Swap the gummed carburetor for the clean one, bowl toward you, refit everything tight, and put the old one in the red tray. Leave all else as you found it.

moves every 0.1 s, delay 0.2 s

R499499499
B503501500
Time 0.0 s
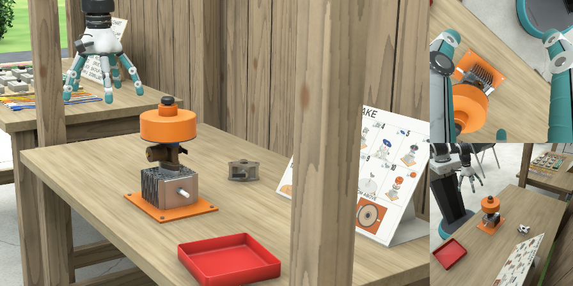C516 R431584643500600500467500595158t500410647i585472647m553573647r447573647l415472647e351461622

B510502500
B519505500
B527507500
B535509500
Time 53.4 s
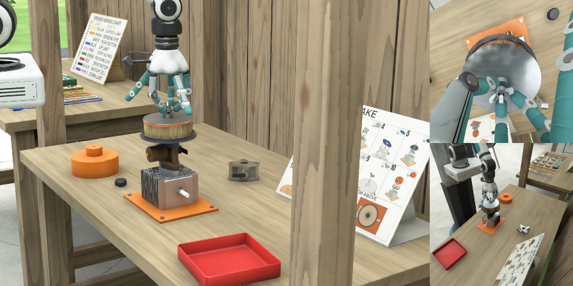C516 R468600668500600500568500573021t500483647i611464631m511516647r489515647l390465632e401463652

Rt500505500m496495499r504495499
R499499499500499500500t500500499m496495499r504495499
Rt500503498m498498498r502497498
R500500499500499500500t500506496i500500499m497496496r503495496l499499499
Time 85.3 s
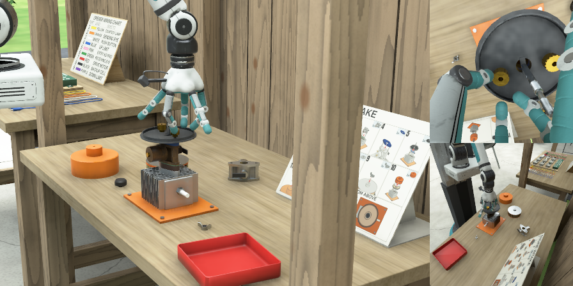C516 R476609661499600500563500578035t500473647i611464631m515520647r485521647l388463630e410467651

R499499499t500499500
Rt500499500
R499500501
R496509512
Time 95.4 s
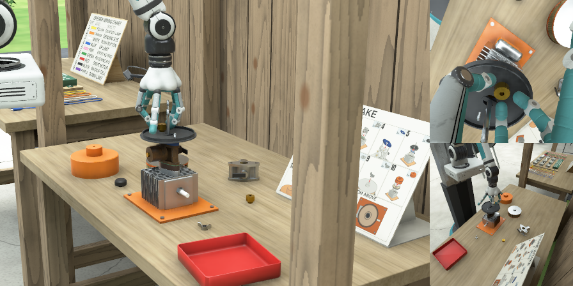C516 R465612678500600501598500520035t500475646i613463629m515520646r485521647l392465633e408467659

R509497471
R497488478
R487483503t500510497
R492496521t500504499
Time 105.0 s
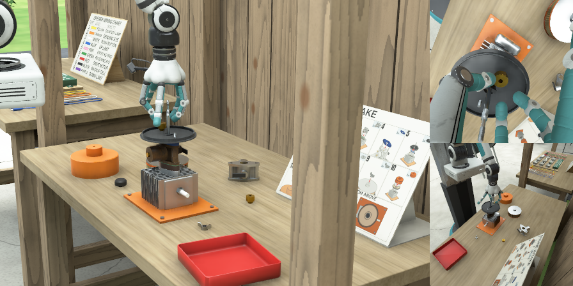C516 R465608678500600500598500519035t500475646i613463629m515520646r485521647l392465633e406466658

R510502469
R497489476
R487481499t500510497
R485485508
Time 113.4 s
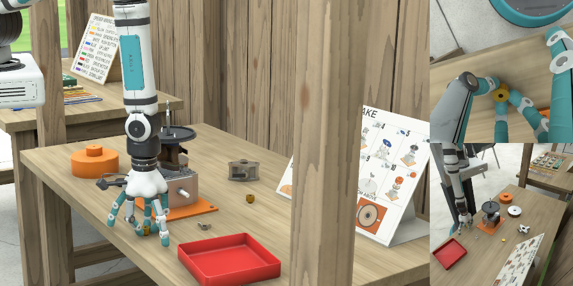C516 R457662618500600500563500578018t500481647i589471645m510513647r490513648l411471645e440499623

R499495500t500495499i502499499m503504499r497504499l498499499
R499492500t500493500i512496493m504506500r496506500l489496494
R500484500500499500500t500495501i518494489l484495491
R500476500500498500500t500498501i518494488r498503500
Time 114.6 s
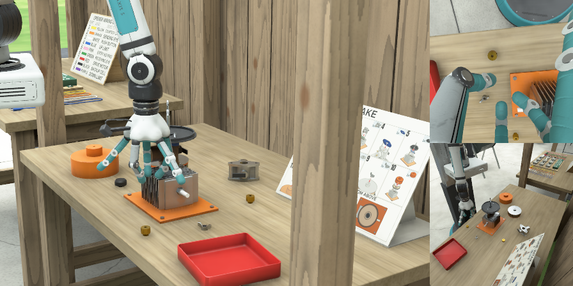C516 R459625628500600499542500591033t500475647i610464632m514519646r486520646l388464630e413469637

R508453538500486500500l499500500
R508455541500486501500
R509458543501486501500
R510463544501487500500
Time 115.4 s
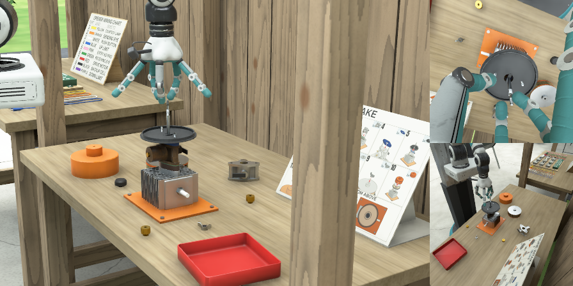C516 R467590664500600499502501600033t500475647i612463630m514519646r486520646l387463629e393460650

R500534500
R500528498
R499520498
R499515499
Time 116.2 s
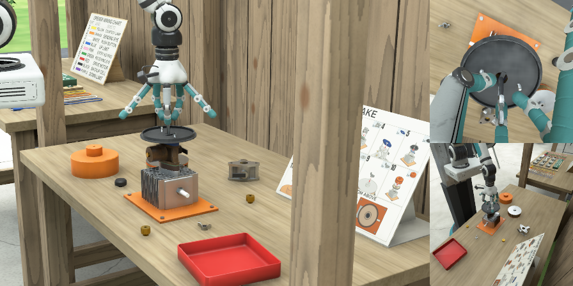C516 R468607669500600500497500600033t500475647i612463630m514519646r486520646l387463629e406465654

hold
hold
hold
R499499498
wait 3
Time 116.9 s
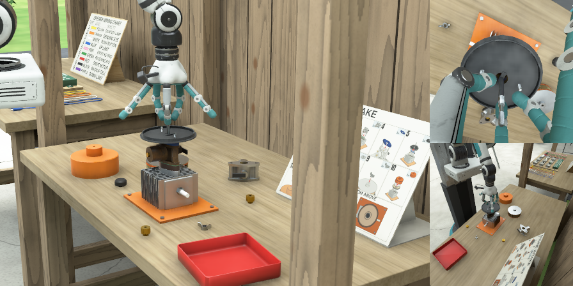C516 R468607668500600500497500600033t500475647i612463630m514519646r486520646l387463629e406465654

Rt500503500i501500499m499498500r502497500
Rt500505500m498497500r503496500
Rt500505500
Rt500505500m498497500r503496500
Rt500505500m497497500r503496500
Rt500505500m497497500r503496500
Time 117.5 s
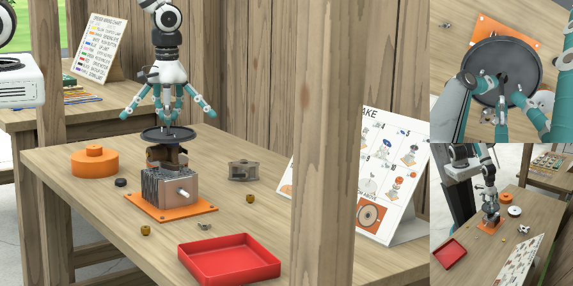C516 R468607668500600500497500600025t500480647i611464631m512517646r488517647l387463629e406465654

Rt500505500m497496500r503496500
Rt500505500m498496500r503495500
Rt500505500m498496500r503495500
Rt500505500m497496500r503495500
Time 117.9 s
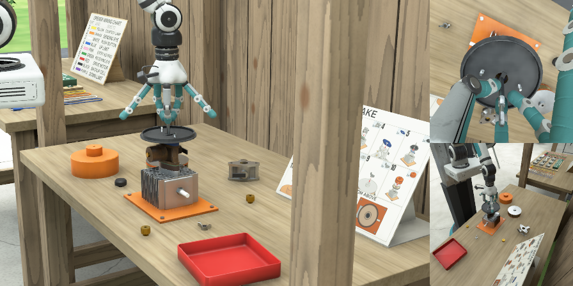C516 R468607668500600500497500600014t500486647i611464631m509514646r491512647l387463629e406465654

Rt500505500m497496500r504495500
Rt500500499m497496500r504495502
Rt500500499m496495500r501499499
Rt500504498m498498499r504496496
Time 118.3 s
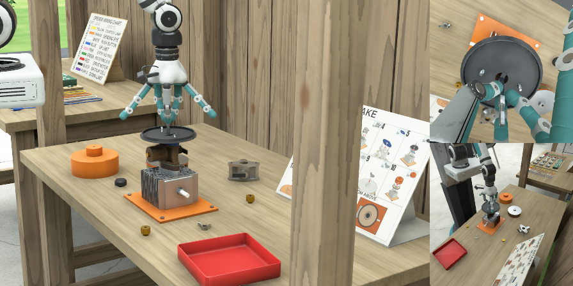C516 R468607668500600500497500600005t500490648i611464631m507509647r494508649l387463629e406465654

Rt500509497i501500499m497497497r505494494l502501502
Rt500510496i497501503m497497496r506493495l506502505
R499493499t500508496i495502504m498496497r504494496
R499482499i495501504m497495497r504493496l506502505
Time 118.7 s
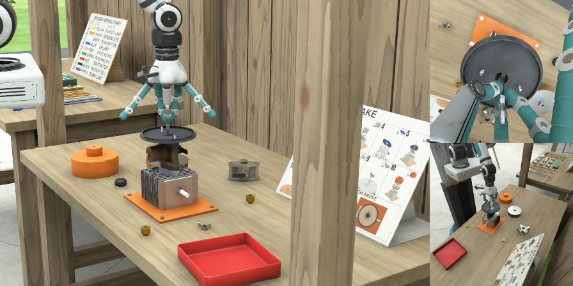C516 R468607668500600500497500600004t500491647i609465632m507509647r494508648l389464631e406465654

R500472499i496501503m497495496r504492495l506502505
R500465499i494502504m496494496l506502505
R510467493t500508496i494502504r505491495l506502504
R529475482t500508495i494502504m496494496l506502504
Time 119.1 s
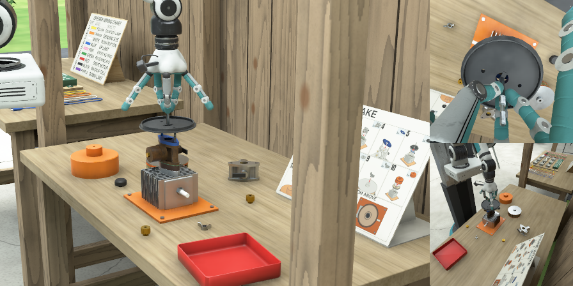C516 R468596668500600500497500600004t500491647i603466637m507509647r494508648l396466637e398461652

R545491473i493502504l506502504
R551509470i494502504r505492494l507502504
R551522470
R549529470i496502502
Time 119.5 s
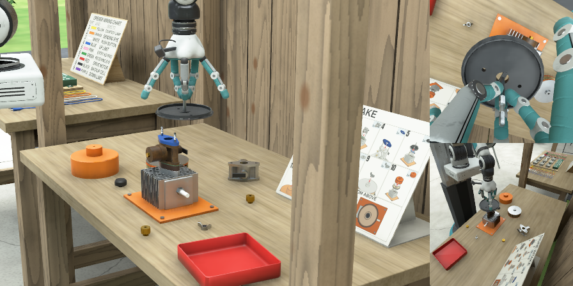C516 R482591660500600500497500600003t500491647i597468641m507509647r494507648l402468641e402463650

R546534471t500508496i498501501r505492495l504501502
R544538473
R542542475i498500501l504501502
R539546477
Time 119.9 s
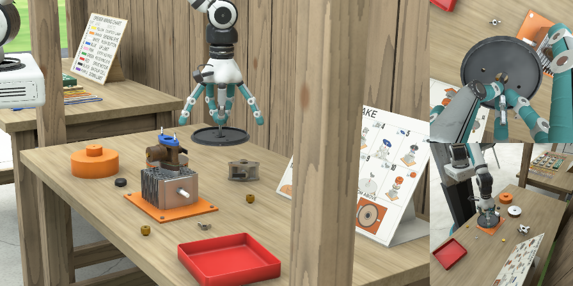C516 R506607646499600500497500600003t500491647i592470644m507509647r494507648l408470644e428480645

R534548480
R528549483
R521547487
R514544492
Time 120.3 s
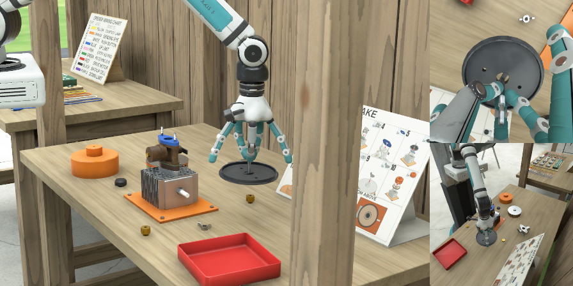C516 R522629636499600500497500600003t500491647i591470645m507509647r494507648l411471645e444501640

R508538495
R503532498
R500525500
R499518501
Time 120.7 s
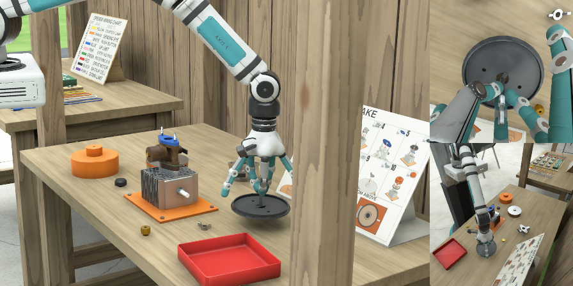C516 R526646633499600500497500600003t500491647i591470645m507509647r494507648l411471645e451516639

R499510501
R500503500
hold
hold
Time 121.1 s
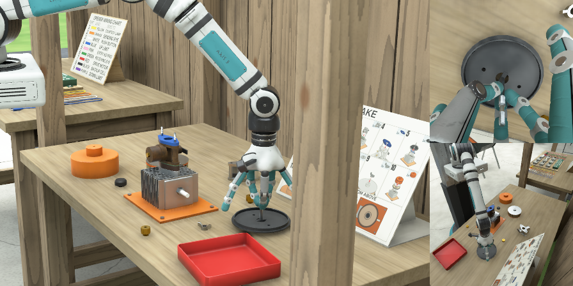C516 R527652634500600500497500600003t500491647i591470645m507509647r494507648l411471645e452520639

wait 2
R498499500500501500500t500504498m498497498r503496498
Rt500501500m500499500r500499500
Rt500499500m500501500r500501500
R499499500500501500500m501501500
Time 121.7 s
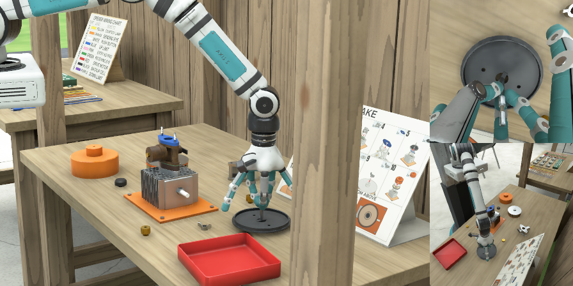C516 R526652634500600500498500600004t500490648i591470645m507509647r494508648l411471645e452520639

Rt500499499r500501499
R499497500500501500500t500499499m501501499r499501499
R499494500t500495499i501500499m503504499r497504499l498500499
R499491500t500492500i512496493m505507500r495508499l488496493
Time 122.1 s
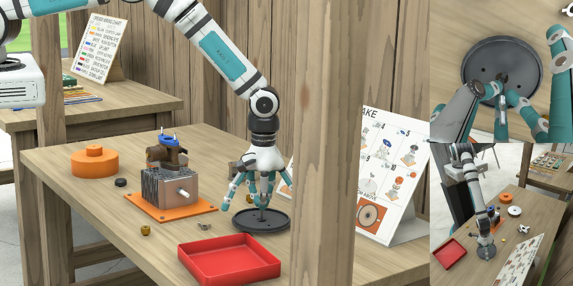C516 R526652634500600500500500600007t500489647i591470645m508510647r493509648l411471645e452519639

R499483500t500490500i513496492m506509500r494509499l485495491
R500474500t500490500i514496491m507510501r494509500l485495490
R499466500500504500500t500489500i511497492m507510501r494509500l488496491
R498461500500510500500t500489500i510497492m507510500r494509500l491497492
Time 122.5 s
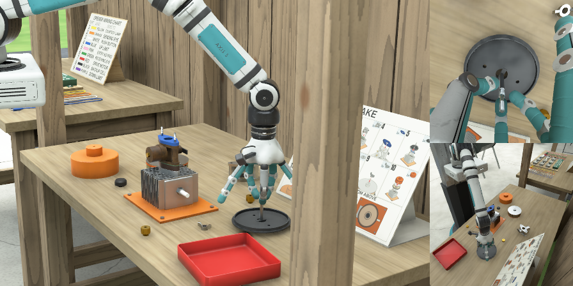C516 R526646634500600500500500600024t500480647i601467639m512517646r488516646l399467639e451516639

R495464502500522500500t500489500m507510500r493510500l493498494
R491472505500534500500t500489500m507510500r493510500
R487477507500540501500t500489500i502499498m507510500r493510500
R484479508501540501500t500489500m507510500r493510500
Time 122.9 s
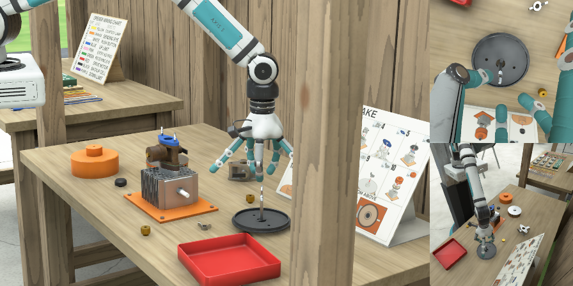C516 R524630635500600500532500595054t500465647i612464630m522530647r480528647l388464630e445503640

R482481510501540500500t500489500m507510500r493510500
R481482511500540500500t500489500m507510500r493510500
R480484511500540500500t500488500m507510500r493510500
R479485511500540500500m505506500
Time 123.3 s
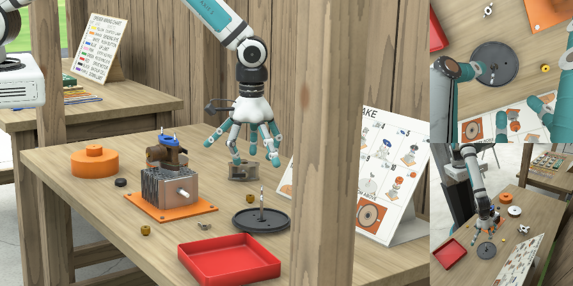C516 R518622639500600500577500564079t500453647i613463629m529540647r473538647l387463629e441495641

R479486511500540501500m502503500
R479487512500541501500m500499500
R478488512501541500500m500499500
R477489512501540500500
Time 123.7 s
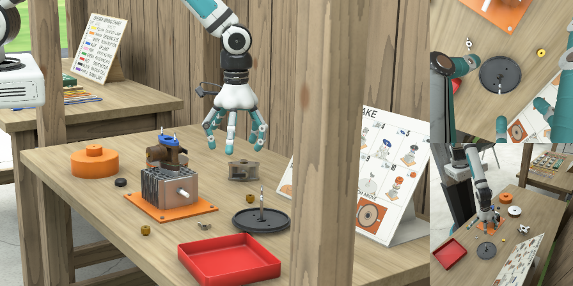C516 R509616644500600500600500507098t500443647i613463629m534547647r467546647l387463629e434486644

R477489512500540500500
R478490512500540501500
R477491512501540501500
R477491513500540500500
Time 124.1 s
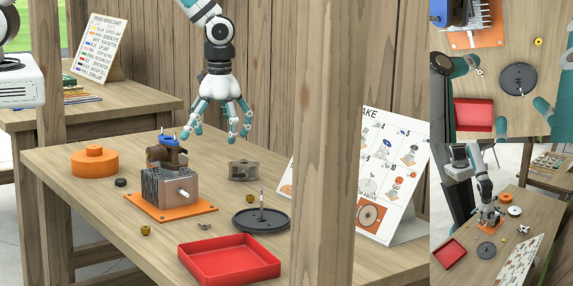C516 R500612650501600500585499447098t500443647i613463629m534546647r467546647l387463629e427479646

R477491513500540500500
R476492512500540500500
R476493512500540500500
R477494513501540500500
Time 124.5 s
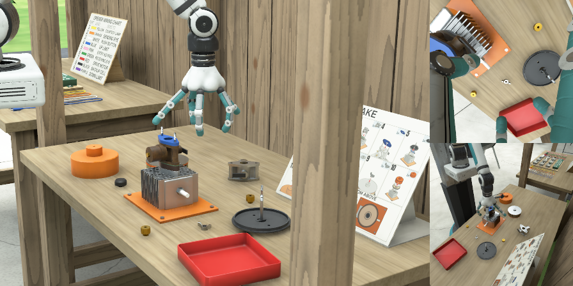C516 R490608656500600500538500408098t500443647i613463629m534546647r467546647l387463629e419473649

R476496513501540500500
R476497512500541500500
R476498513500541500500
R476500512501540501500
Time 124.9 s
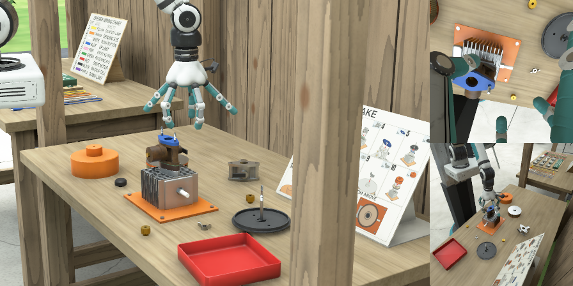C516 R478606662501600500469500405098t500443647i613463629m534546647r467546647l387463629e410467652

R478505511501540501500
R482512510500538500500
R489525506500525500500
R496535501500511500500
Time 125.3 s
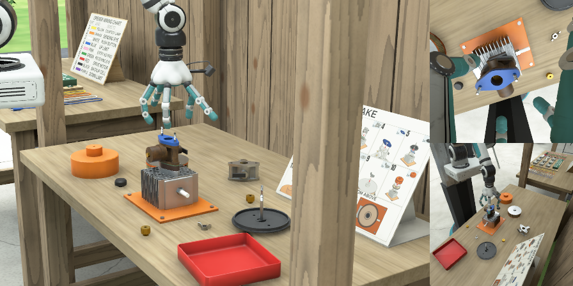C516 R469609668500600500420500439098t500443647i613463629m534546647r467546647l387463629e407466654

R499536499
R499530499
R499522499
R499516499
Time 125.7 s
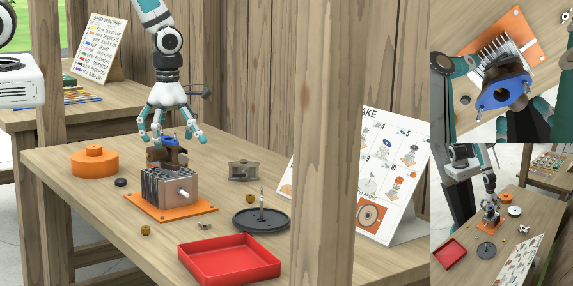C516 R468624669500600499415499448098t500443647i613463629m534546647r467546647l387463629e418473657

R499508499
R499502499
hold
hold
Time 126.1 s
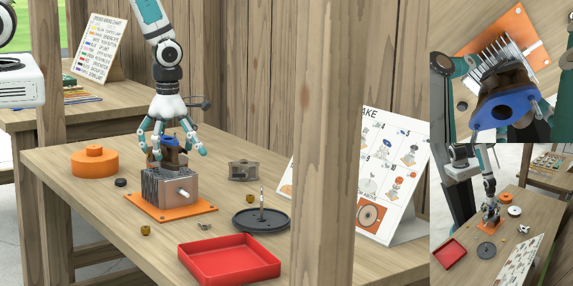C516 R468628669500600499415500447098t500443647i613463629m534546647r467546647l387463629e421476658

Rt500504500m498497500r502497500
Rt500505500m497496500r503496500
Rt500505500m497496500r503496500
Rt500505500m497496500r503496500
R499499499500501500500t500505500m497496500r503496500
Rt500505500m497496500r503496500
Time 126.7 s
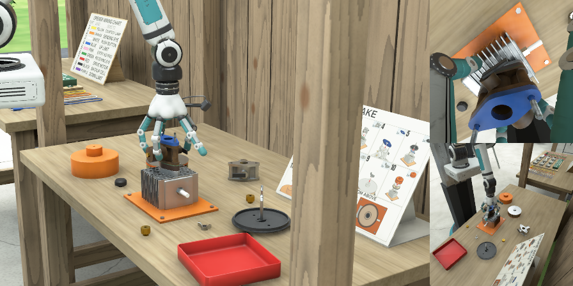C516 R468628669500600499415500447089t500448647i613463629m532543647r469543647l387463629e421476658

Rt500505500m497496500r503496500
R500499499t500506500m497496500r503496500
Rt500506500m496496500r503496500
Rt500503500m496496500r500499500
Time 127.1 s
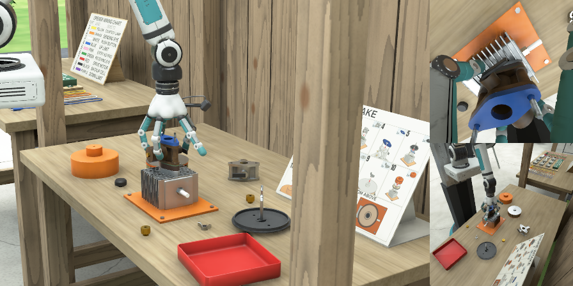C516 R468628668500600499414500448079t500453647i613463629m529539647r472539647l387463629e421476658

Rt500506498i499500501m496496499r503496499l501500501
Rt500512496i496501503m493492497r507491497l506502505
Rt500517494i493502506m491488496r511487496
Ri494502505m491489496l506502505
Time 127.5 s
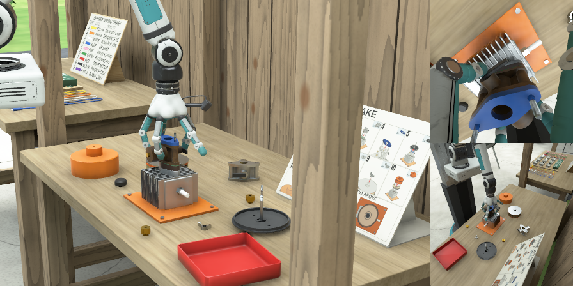C516 R468628668500600499415500448072t500457647i611464631m527536647r473536647l388464630e421476658

R499493499t500517495i494502505m490488496r511488496l506502505
R499482499i494502505l506502505
R499472499i494502505l506502504
R499466499i494502504l506502504
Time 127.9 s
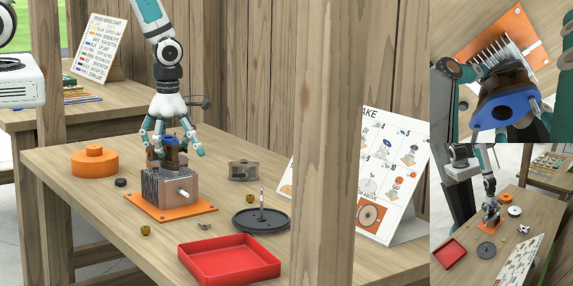C516 R468625669500600499414500448070t500458646i604466637m526535647r474535647l396466637e419474657

R499465499i497501502l506502504
R499466499l507502504
R499466499i497501502l507502504
R499466499
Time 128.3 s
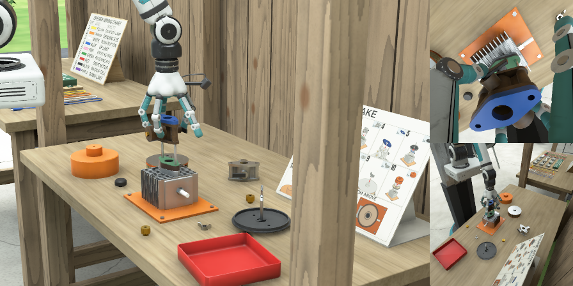C516 R468611669500600499414500448070t500458646i599468640m526535647r474535647l403469641e408466654

R504469488500497500500t500517494l505502503
R514475469500493500500
R521488454500491501500
R524504447500490501500
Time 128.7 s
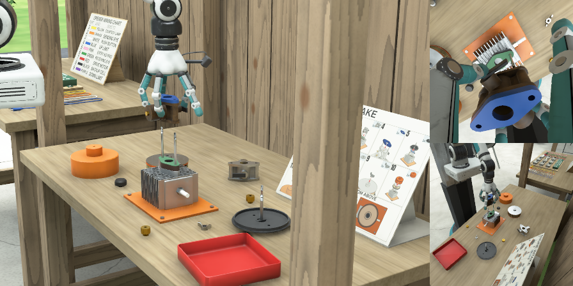C516 R469599665501600499416500445070t500459646i596468642m527535647r474535647l409470644e401463652

R525515445500490500500m489488495r512488495
R524520445500490500500
R523522446499490500500
R523524447499490499500
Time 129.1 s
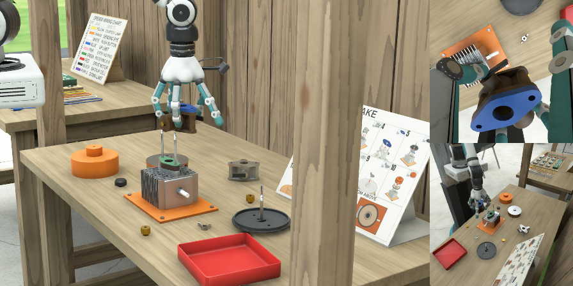C516 R480602642500600501426500433070t500459646i596468642m527535647r474536647l411471645e407465644

R523526448499490499500
R522528449499490499500
R522529450499490499500
R522530451499490499500t500516495m488488495
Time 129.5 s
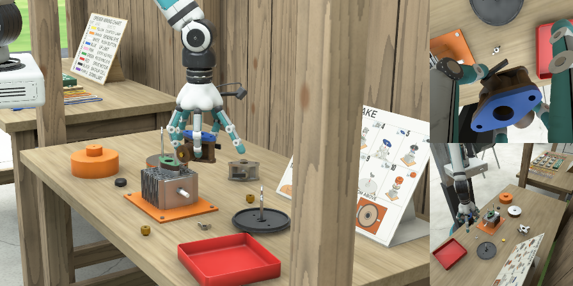C516 R490614618500600500437500422070t500459646i596468642m527536647r474536647l411471645e421475634

R521530453499490500500
R519530456499491500500
R517528461499492499500
R515525467500492499500
